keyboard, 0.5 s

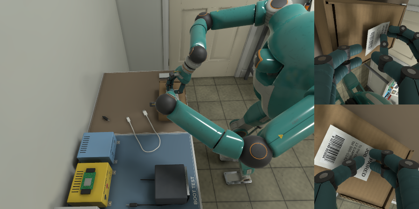R 42 678 678, -45 89 4, -46 -27 85, 7, tips 0 -12 145, 12 12 147, -12 12 146. L 44 653 580, 16 71 69, -3 -69 72, 14, tips 0 16 145, 12 -15 147, -12 -15 146. Base. Camera 763, -3 76 65, 100 5 0

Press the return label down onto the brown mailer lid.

R> a2 r9 s1 z17 L> d1 r9 s5 z17 thumb 0 13 0 index 0 -13 -1 middle 0 -12 0
